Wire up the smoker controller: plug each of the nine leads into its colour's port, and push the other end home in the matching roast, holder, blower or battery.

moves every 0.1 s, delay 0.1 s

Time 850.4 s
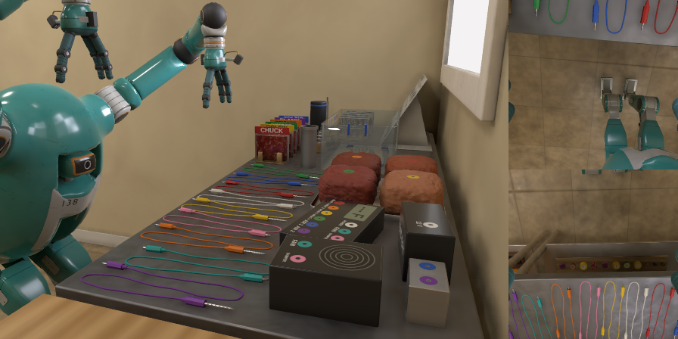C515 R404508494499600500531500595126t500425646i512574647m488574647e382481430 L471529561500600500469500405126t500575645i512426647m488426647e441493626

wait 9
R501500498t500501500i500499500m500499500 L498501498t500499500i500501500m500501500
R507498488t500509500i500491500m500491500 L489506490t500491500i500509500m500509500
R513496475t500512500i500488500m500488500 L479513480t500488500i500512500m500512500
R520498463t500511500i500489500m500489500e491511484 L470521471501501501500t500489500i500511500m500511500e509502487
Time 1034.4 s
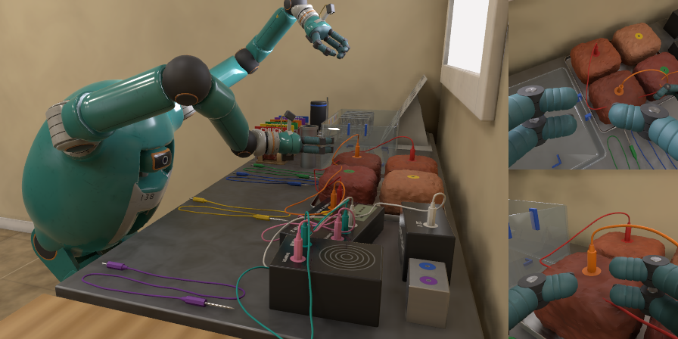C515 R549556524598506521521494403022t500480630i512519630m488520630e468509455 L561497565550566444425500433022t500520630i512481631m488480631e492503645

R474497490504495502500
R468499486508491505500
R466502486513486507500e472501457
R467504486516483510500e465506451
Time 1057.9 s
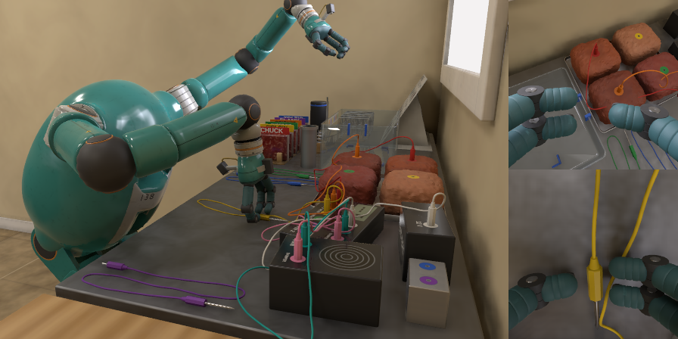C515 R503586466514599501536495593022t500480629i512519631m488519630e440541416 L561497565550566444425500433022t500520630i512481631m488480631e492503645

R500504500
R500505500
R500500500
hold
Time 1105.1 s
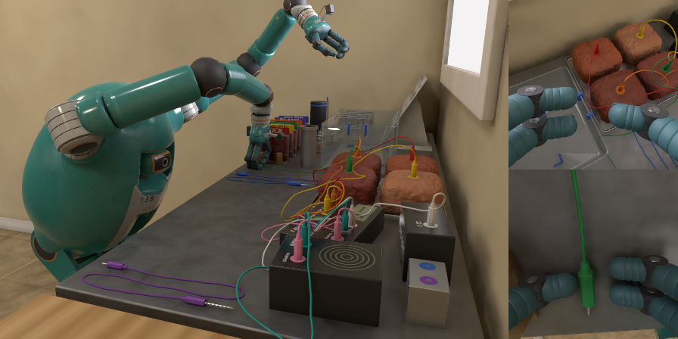C515 R503587578497600509454506412022t500480630i512519630m488519631e471510508 L560498567550566444425500434022t500520630i512480631m488481630e493506644

Rt500504500i500495500m500495500
Rt500503500i500495500m500495500
Rt500503500i500495501m500495500
Rt500503500i500495501m500494500
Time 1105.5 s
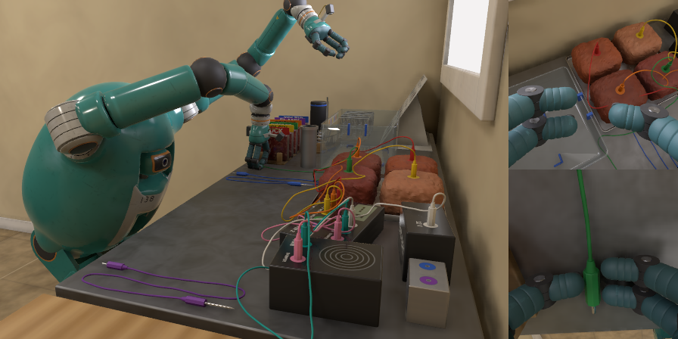C515 R502587578497599510455507411011t500485630i512513630m488513631e472511507 L560498567550566444425500434022t500520630i512480631m488481630e493506644

Rt500499499i500495500m500499499
Rt500505496i500496498m500495497
Rt500513491i500491494m500490493
Rt500520486i500487490m500485490
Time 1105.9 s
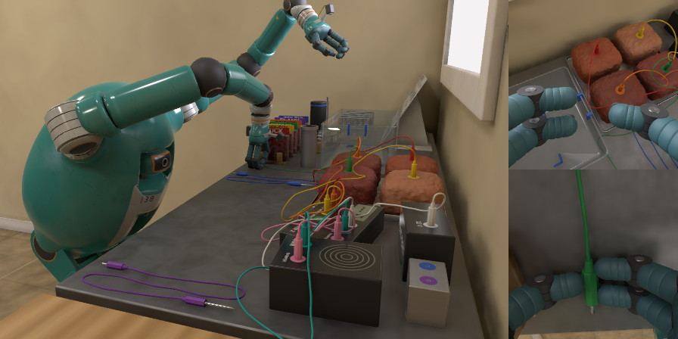C515 R502587578497599510455507411007t500485630i512509631m488510631e472511507 L560498566550566444425500434022t500520630i512480631m488481630e493506644

R500500500t500516489i500488492m500488492
Rt500514492i500489494m500489495
R500499500t500513492m500488494
R500488500i500489493
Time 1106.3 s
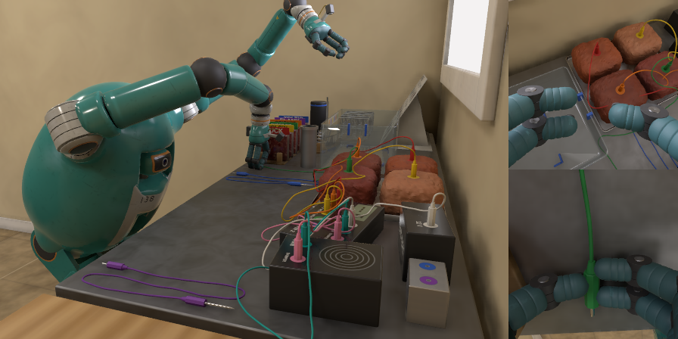C515 R502587578497599510455507411004t500488628i512509630m488509630e472511507 L560498567550566444425500434022t500520630i512480631m488481630e493506644

R500472500
R500457500
R499447500
R499440499
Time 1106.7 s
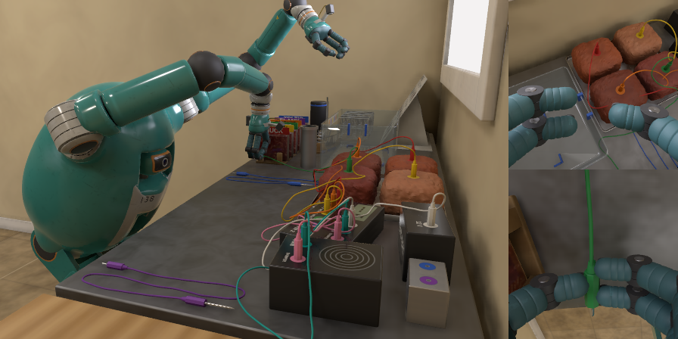C515 R502576578497599510455507411004t500488629i512509630m488509630e470506507 L560498566550566444425500434022t500520630i512480631m488481630e493506644

R499439496
R499452478499499498500
R500471454499499496500e498480453
R502486440500499494500e499485436
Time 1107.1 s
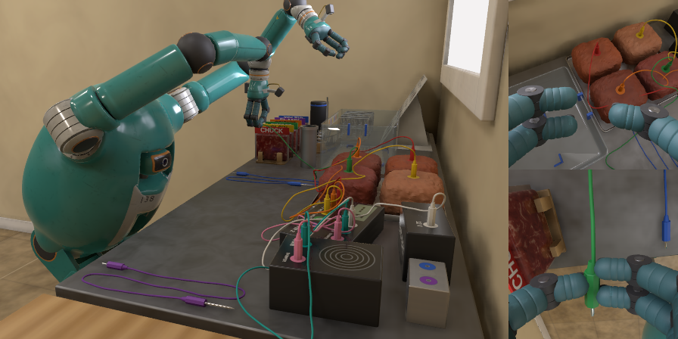C515 R502553576497599510455508411004t500488629i512509630m488509630e465495504 L560498567550566444425500434022t500520630i512480631m488481630e493506644

R503496436500499491500
R503501437499499489500
R503503438499499489500t500514491i500487491
R504504439502497489500t500513492i500488492m500489494
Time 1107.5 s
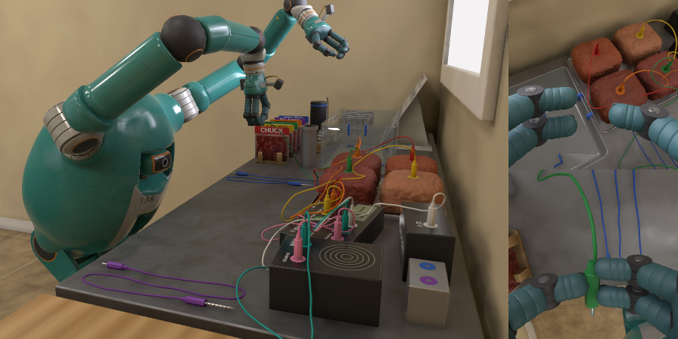C515 R504547550509599510458513410004t500488629i512509630m488509630e463489475 L561498566550566444425500434022t500520630i512480631m488481630e493506644

R506504441504494488500e475505435
R506504446508490488500e471513435
R505504451511486488500
R505504455512484487500m500488494
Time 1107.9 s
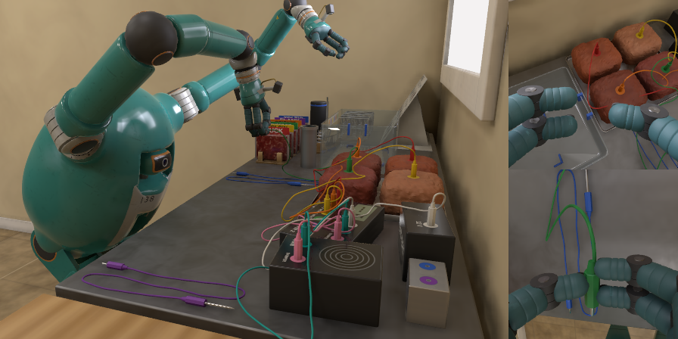C515 R506549524526595516467524409004t500488629i512509630m488509630e452492446 L560498566550566444425500434022t500520630i512480631m488481630e493506644

R505503458513484486500t500515490i500486490m500487493
R505503460513485484500t500516489i500485489m500486492
R505504462513486482500t500518487i500483487m500484490
R505504463512488480500i500483488m500484491
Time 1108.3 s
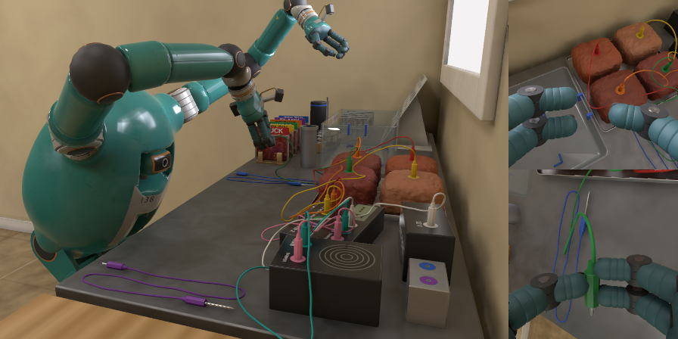C515 R509551503539581545500548412004t500488629i512509630m488509630e436507421 L560498566550566444425500434022t500520630i512480631m488481630e493506644

R506504463511490478500e457527474
R506504463509493476500
R506504463507497475500
R506505464504501475500
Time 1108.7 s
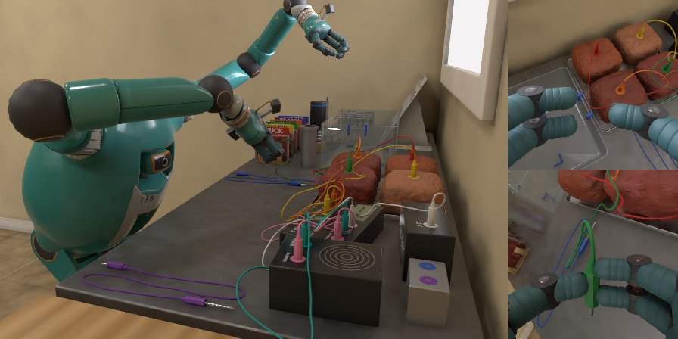C515 R512552487553556564531557424004t500488629i512509630m488509630e418519409 L560497567550566444425500434022t500520630i512480631m488481630e493506645

R507504465501504475500
R508504465498507476500
R508505466496510478500
R508505466493512481500
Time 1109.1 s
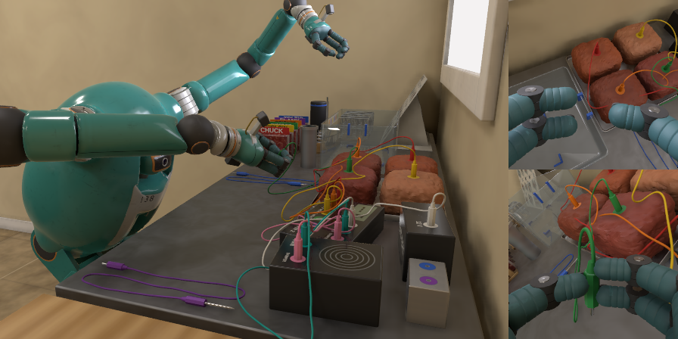C515 R515553472573530562546545424004t500488629i512509630m488509630e405528405 L560498567550566444425500434022t500520630i512480631m488481630e493506644

R509505464491514483500
R511505463489516484500
R513506462487517486500e496504499
R515505462487516488500e503503500
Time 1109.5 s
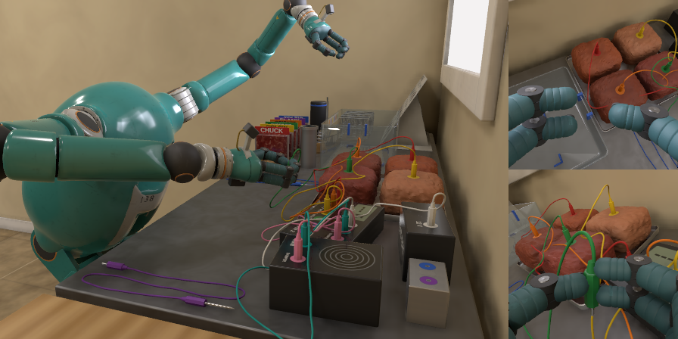C515 R520555455590515542538522410004t500488629i512509630m488509630e399532404 L560498566550566444425500434022t500520630i512480631m488481630e493506644

R518508463487515491500
R520508470489512493500
R521514480492509495500t500518488i500483487
R516512490495505497500
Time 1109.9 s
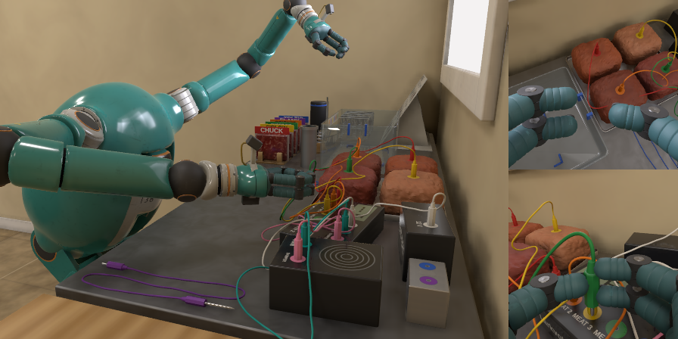C515 R527557441597507521521502402004t500488629i512509630m488509630e403535404 L560497566550566444425500434022t500520630i512480631m488481630e493506644

R507505496
R501501499500501500500
hold
hold
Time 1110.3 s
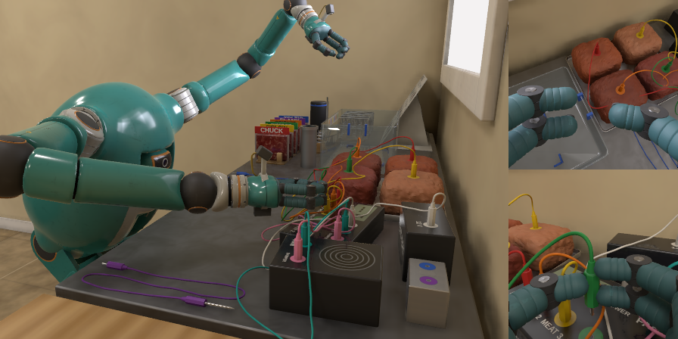C515 R532561437599504515515495401004t500488629i512509630m488509630e406538404 L560498566550566444425500434022t500520630i512480631m488481630e493506644

hold
R502504500
R504509500500500501500
R505512501500500502500
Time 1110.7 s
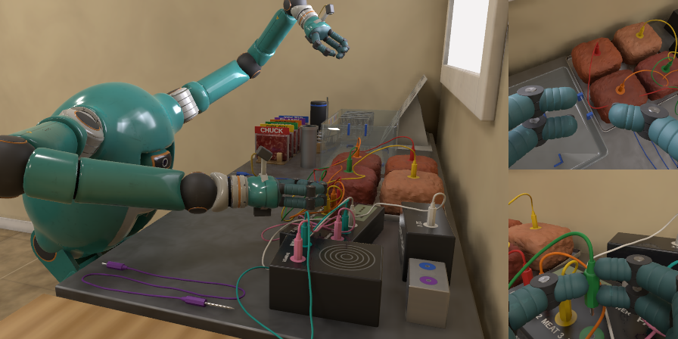C515 R532561437599504515515495401004t500488629i512509630m488509630e407539404 L560498567550566444425500434022t500520630i512480631m488481630e493506644

R504511501
R502508500500500501500
R501506500
R500504500t500520486i500483489m500482489
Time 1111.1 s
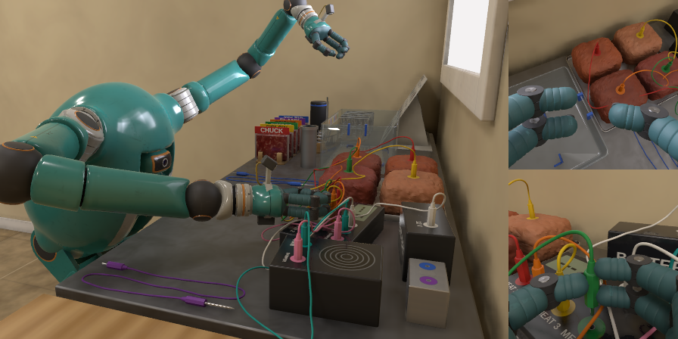C515 R534566437599507515515495401004t500488629i512509630m488509630e409541404 L560498567550566444425500434022t500520630i512480631m488481630e493506644

R500504500
hold
hold
R498504497
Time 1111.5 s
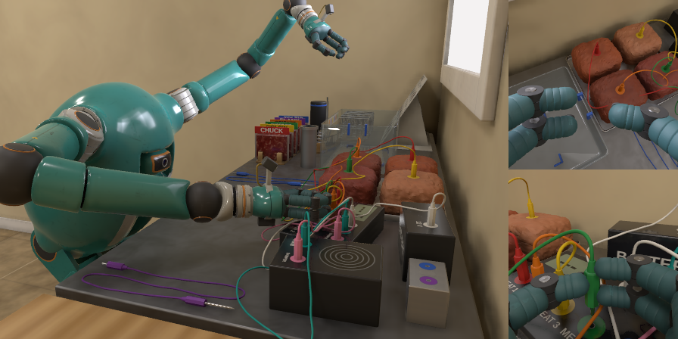C515 R534566437599506515515495401003t500488629i512509631m488509631e409541404 L560498567550566444425500434022t500520630i512480631m488481630e493506644

R497504495
R497504493
R497503492
R497503491
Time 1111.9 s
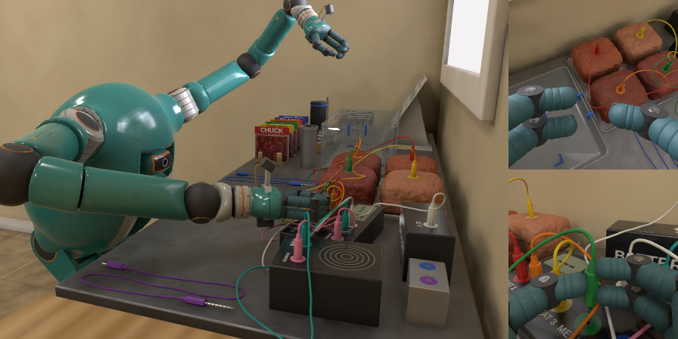C515 R534567436599506515515495401003t500488630i512509631m488508631e408542404 L560498567550566444425500434022t500520630i512480631m488481630e493506644

R496503491
R496503492
R496503492
R497503492
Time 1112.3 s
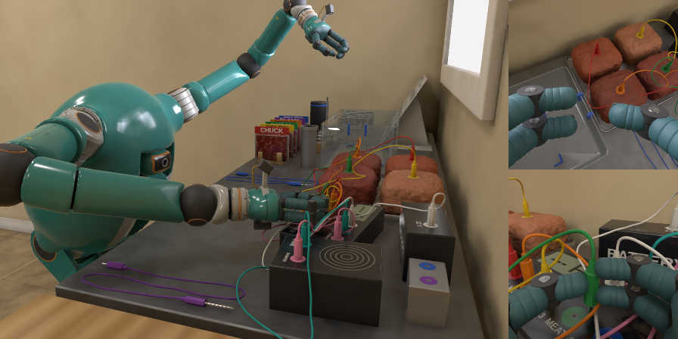C515 R532567433599506515515495401003t500488630i512509631m488509631e406542404 L560498567550566444425500434022t500520630i512480631m488481630e493506644

R497503493
R497503493
R497503493
hold
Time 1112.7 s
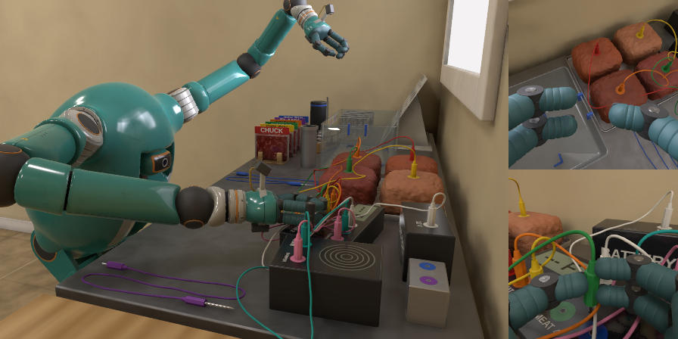C515 R531567430599506515515495401003t500488630i512509631m488509631e404542404 L560498567550566444425500434022t500520630i512480631m488481630e493506644

R499503499
R500499504
R501495509
R503490517
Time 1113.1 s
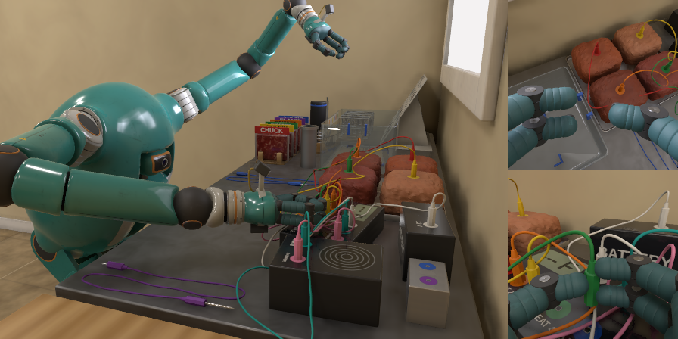C515 R531566430599507514515495401003t500488630i512509631m488509631e404541404 L560498567550566444425500434022t500520630i512480631m488481630e493506644

R504488522
R503493515
hold
R500500500
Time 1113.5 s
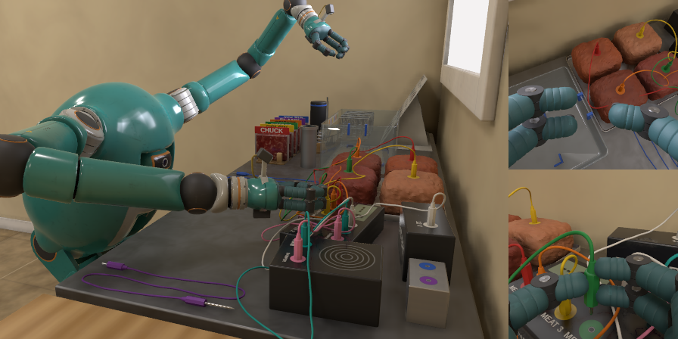C515 R532562437599507514515495401003t500488630i512509631m488509631e407538404 L560498567550566444425500434022t500520630i512480631m488481630e493506644

hold
hold
hold
hold
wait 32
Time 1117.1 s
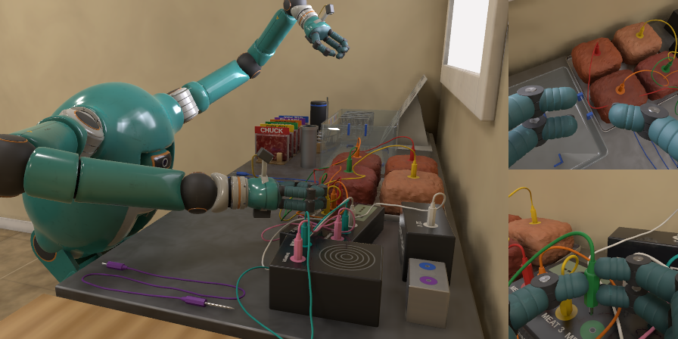C515 R532562437599507515515495401003t500488630i512509631m488509631e407538404 L560498567550566444425500434022t500520630i512480631m488481630e493506644

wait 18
R499504500498500500500
R498507500497500500500
R499508500498500500500
R500506500499500500500
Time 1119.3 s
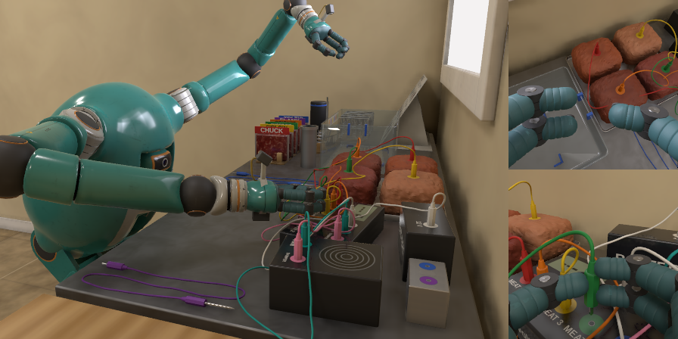C515 R532564437599507514515493401003t500488630i512509631m488509631e407538404 L560498567550566444425500434022t500520630i512480631m488481630e493506644

R500506500
R500506500
R500506500
R500506500
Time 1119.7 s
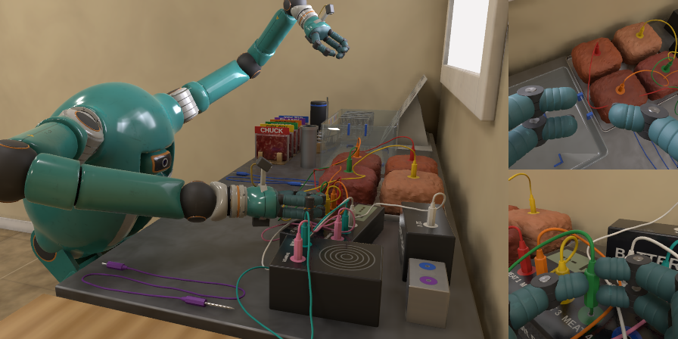C515 R532567437599507514515492401003t500488630i512509631m488509631e407540404 L560498567550566444425500434022t500520630i512480631m488481630e493506644

hold
R501504500
hold
R500503500
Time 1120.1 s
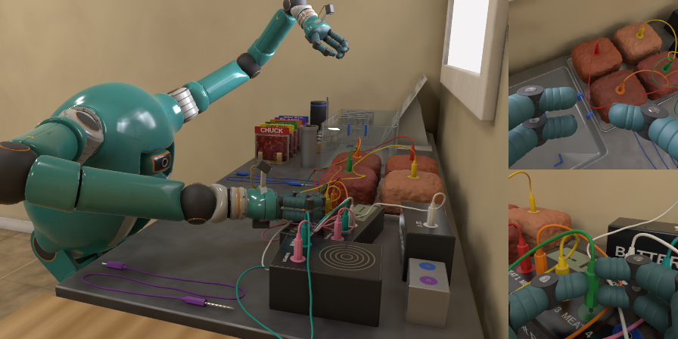C515 R532568437599507514515492401003t500488629i512509631m488509631e407541404 L560498567550566444425500434022t500520630i512480631m488481630e493506644

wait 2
R500502500
R500505500500500501500
R500510500
R500514500500500502500
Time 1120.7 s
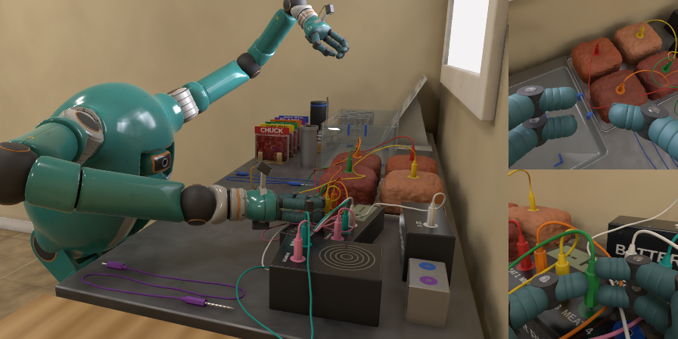C515 R532568437599507514515492401003t500488630i512509631m488509631e407541404 L560498567550566444425500434022t500520630i512480631m488481630e493506644

R500517499
R499520499500500503500
R499520499
R499521499
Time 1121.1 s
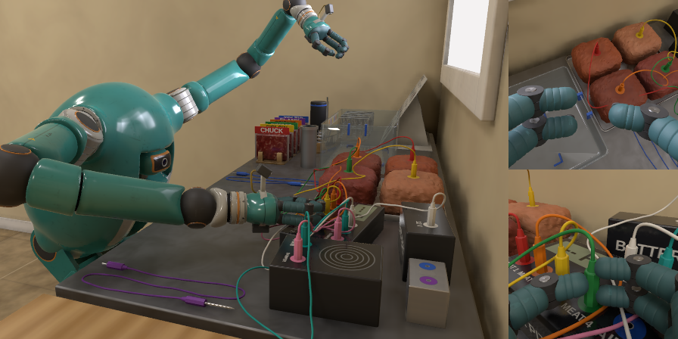C515 R532570437599508514515491401003t500488630i512509631m488509631e407542404 L560497567550566444425500434022t500520630i512480631m488481630e493506644

R499520499
R500516500
R500511500501499502500
R500507500501499500500
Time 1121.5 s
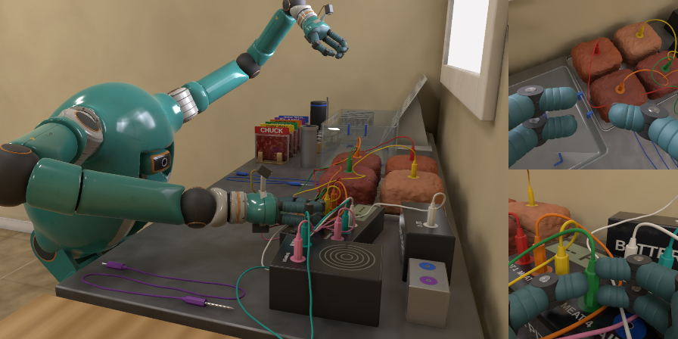C515 R532570437599508514515491401003t500488630i512509631m488509631e408542404 L560498567550566444425500434022t500520630i512480631m488481630e493506644

R501503500
R501502500
hold
hold
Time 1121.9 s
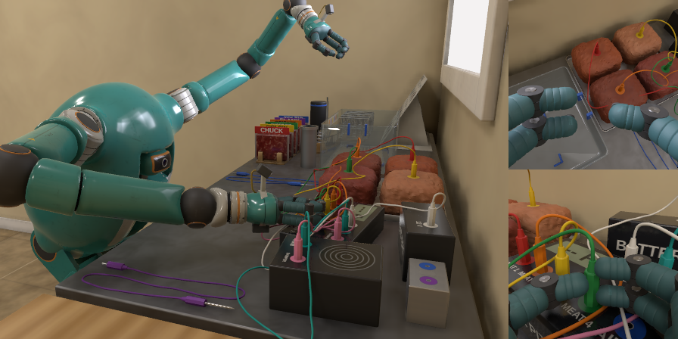C515 R532570437599508515515492402003t500488630i512509631m488509631e407542404 L560498567550566444425500434022t500520630i512480631m488481630e493506644

R500500500
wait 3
Ri500483489m500483489
Rt500511492i500492494m500492494
Rt500498499i500504498m500504498
Rt500491501i500510499m500510499
Rt500490502i500511500m500511500
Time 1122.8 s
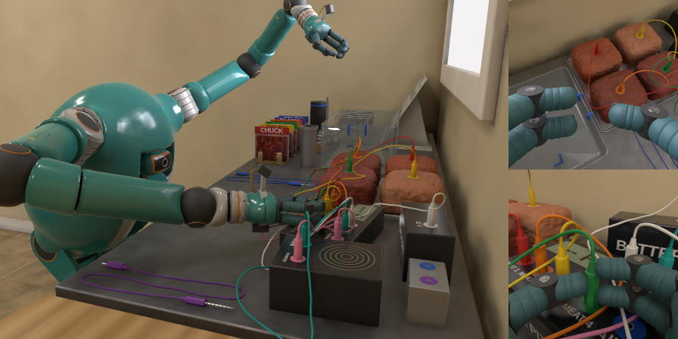C515 R532570437599508515515492402004t500488629i512510631m488510631e407542404 L560498567550566444425500434022t500520630i512480631m488481630e493506644

Rt500491502i500510501m500509501
Rt500497500i500504501m500504501
Rt500500499
R498500500i500499500m500499500
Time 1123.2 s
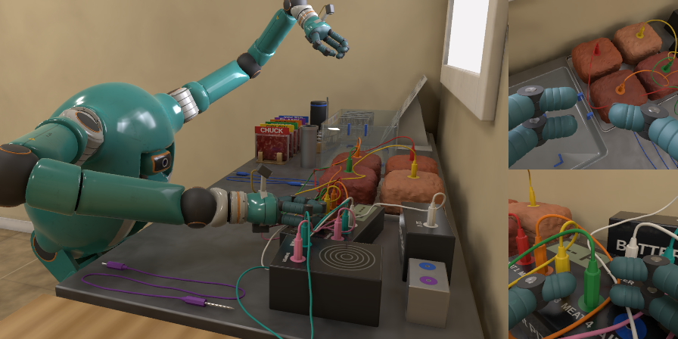C515 R532570437599508515515492402024t500478631i512520631m488520631e407542404 L560498567550566444425500434022t500520630i512480631m488481630e493506644

R490498499
R481492497
R473481497
R470473500
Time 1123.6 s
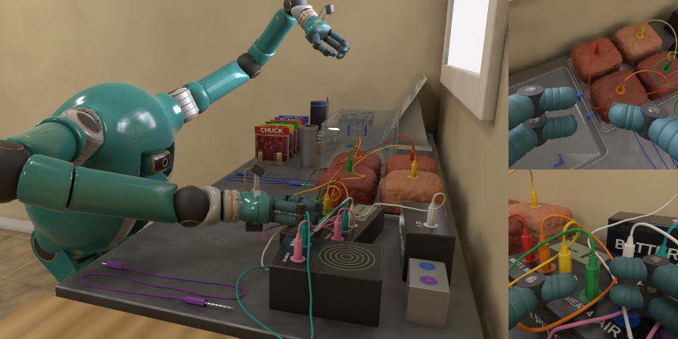C515 R529569436599508515515492402023t500479630i512520631m488519631e403539404 L561498566550566444425500434022t500520630i512480631m488481630e493506644

R474473507501499500500
R480477518504496501500
R483483532508492502500
R485488543511488504500
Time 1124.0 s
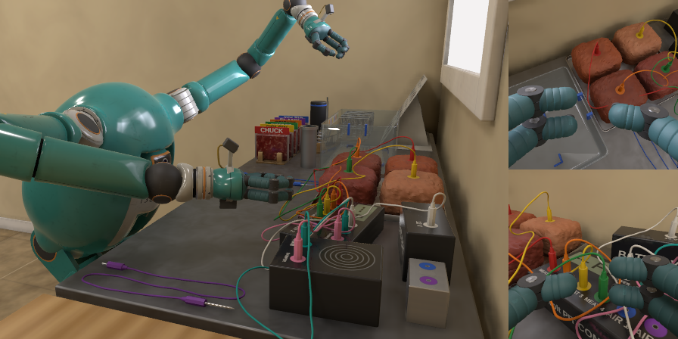C515 R517558438598508516516493402023t500479630i512519631m488519631e392527405 L560498567550566444425500434022t500520630i512480631m488481630e493506644

R486494548512485506500
R487499548511483508500
R489502546510482512500
R491503542509482515500
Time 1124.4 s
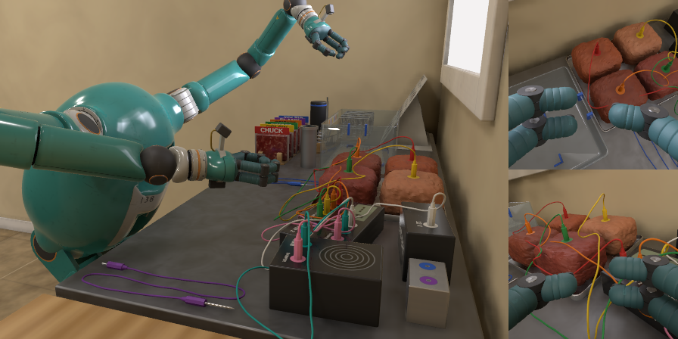C515 R509554460591512539537514408023t500479630i512519631m488519631e391525405 L560498567550566444425500434022t500520630i512480631m488481630e493506644

R493503538507484517500
R494504535505486519500e520499499
R494503535503487522500e526501500
R494505533502489524500e530501501
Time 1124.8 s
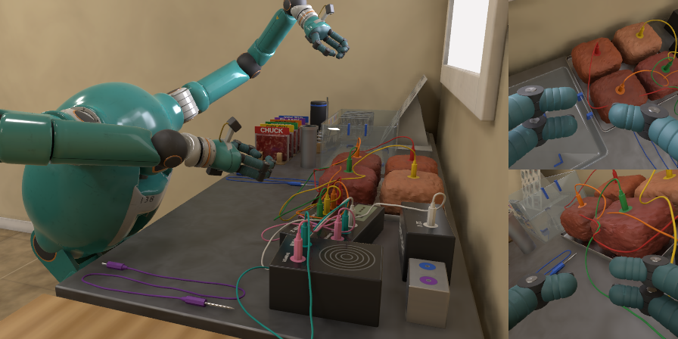C515 R505556477574528561552535422023t500479630i512519631m488519631e397526405 L560497566550566444425500434022t500520630i512480631m488481630e493506644

R495505532500491526500e536498503
R495505532497493527500e541494506
R495504531495495527500
R495505530494497526500
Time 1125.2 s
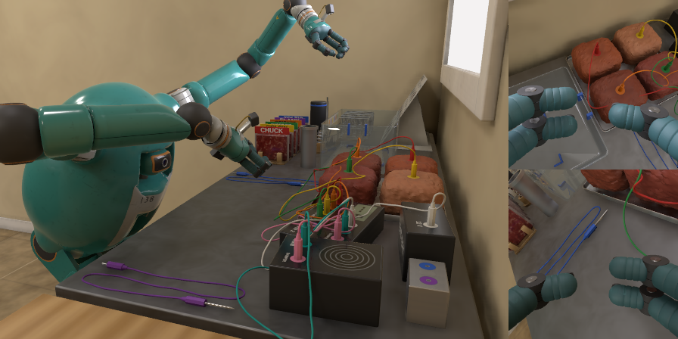C515 R502558492549552569545553428023t500479630i512519631m488519631e413526406 L560498566550566444425500434022t500520630i512480631m488481630e493506644

R495505530492500526500
R495505531489502526500
R495506533488503525500
R495507534486505523500
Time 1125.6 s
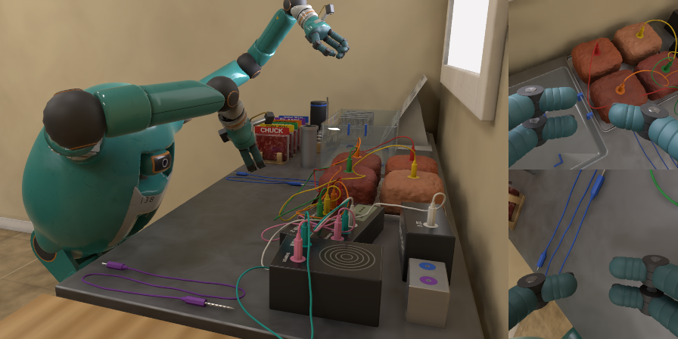C515 R499561505523575561523557421023t500479630i512519631m488519631e434521415 L560498566550566444425500434022t500520630i512480631m488481630e494506644

R495507535484506521500
R494508537483508518500e542475548
R494509540482510516500
R494510543481510513500
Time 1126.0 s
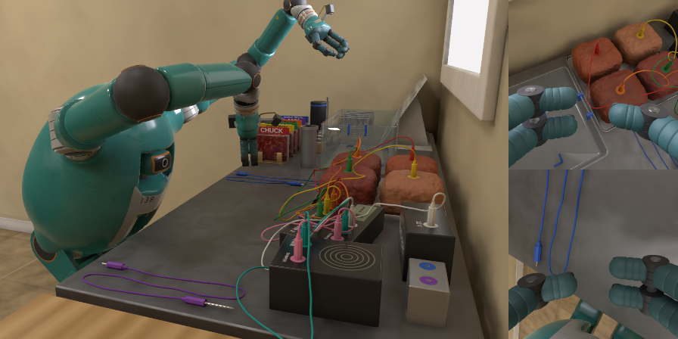C515 R496564518503590543502543410023t500479630i512519631m488519631e455512433 L560498566550566444425500434022t500520630i512480631m488481630e494506644

R493512547481511510500
R492513550482512506500
R492515550484511503500
R494518545487509501500e511494566
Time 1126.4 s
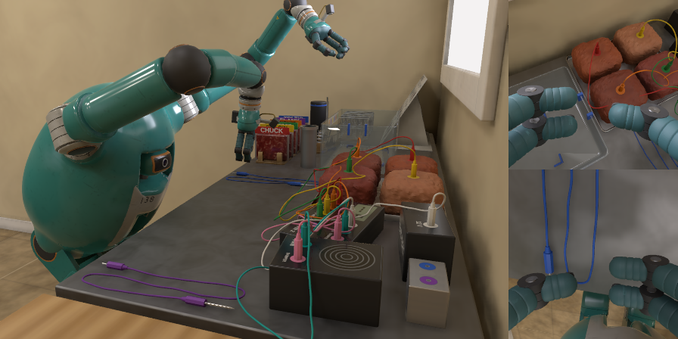C515 R493570539491599513479511403023t500479630i512519631m488519631e469504463 L561498567550566444425500434022t500520630i512480631m488481630e494506644

R497521533490506499500
R498521520494504498500
R499513509
hold
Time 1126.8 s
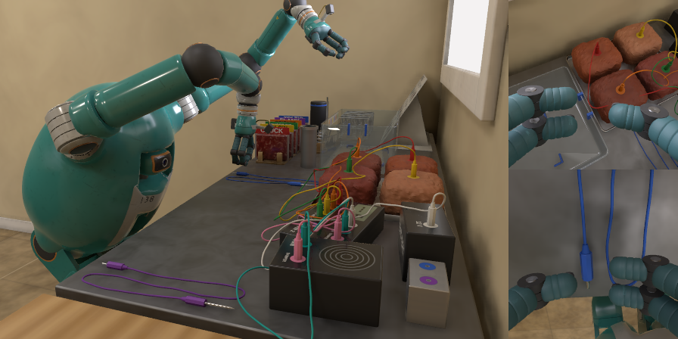C515 R491577553491600498469495405023t500479630i512519631m488519631e472504486 L560498567550566444425500434022t500520630i512480631m488481630e493506644

R500500500500500500500
hold
hold
hold
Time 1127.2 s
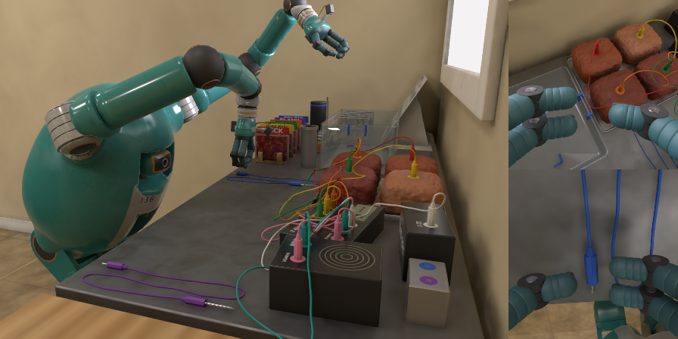C515 R491579554492600497468494405023t500479630i512519631m488519631e472504487 L560498566550566444425500434022t500520630i512480631m488481630e493506644

R500502500
R500505500500499500500
R499506500
R499506500500499500500
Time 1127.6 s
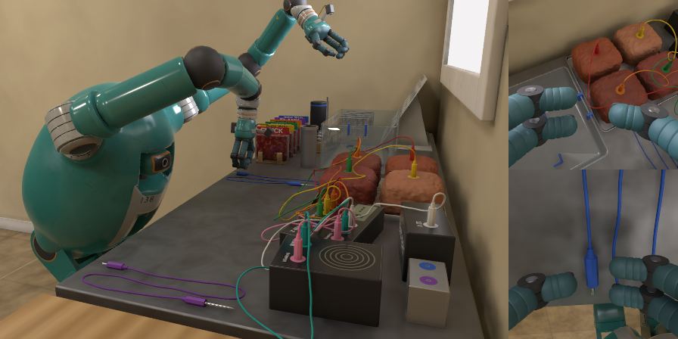C515 R491581554492600497469494405023t500479630i512519631m488519631e472505487 L560498567550566444425500434022t500520630i512480631m488481630e493506644

R500506500
R500506500
R500505500
R500505500
